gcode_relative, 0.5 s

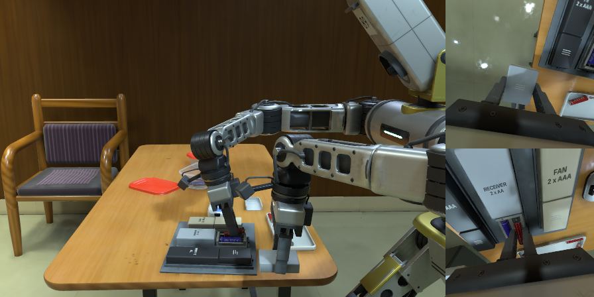R 469 -30 40, -28 5 -96, -17 -99 0, 13. L 409 160 64, 10 -2 -99, -17 -99 0, 53. Base. Camera 593 825 438, -11 -97 -23, -99 12 0

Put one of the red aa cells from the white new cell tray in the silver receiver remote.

T1 G91 G1 X8.2 Y-0.9 Z-2.6 A-0.3 B-2.3 C0.0 S8.5
T2 G91 G1 X0.0 Y0.0 Z0.0 A0.0 B0.0 C0.0 S43.1
